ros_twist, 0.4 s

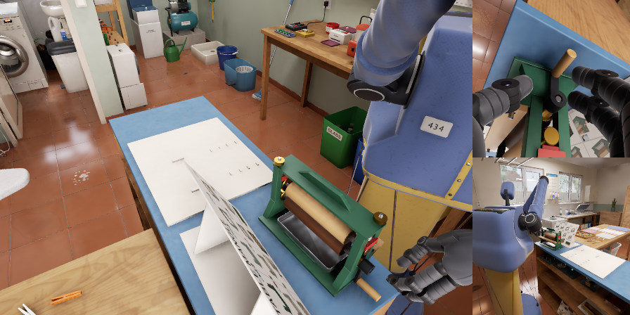R 508 -49 990, -2 -49 -87, 100 -7 2, 40, tips 0 -32 176, 15 31 178, -15 30 178. Base. Camera 990 -208 1595, -69 -37 -62, -47 88 0

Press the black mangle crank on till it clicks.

twist: {linear: {x: 0.032, y: 0.063, z: 0.128}, angular: {x: 0.00, y: 0.00, z: 0.00}}
gripper: {position: 0.040}
thumb: {thumb_x: 0.000, thumb_y: 0.000, thumb_z: 0.000}
index: {index_x: 0.000, index_y: 0.000, index_z: 0.000}
middle: {middle_x: 0.000, middle_y: 0.003, middle_z: 0.000}
cmd_vel: {linear: {x: 0.000, y: 0.000}, angular: {z: 0.000}}
